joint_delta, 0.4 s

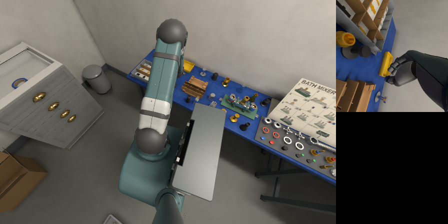R joints 85 51 107 -31 -55, 93 -622 113, -45 -47 -76, 71 -70 0, 15, tips 15 34 125, 21 65 125, 4 65 125. Torso joints 703. Base. Head -71 62. Camera -40 113 856, 15 -44 -88, -95 -33 0

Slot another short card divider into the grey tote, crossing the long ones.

R501501499501500500t500499500i500500500m500500500 B626486374 E501500
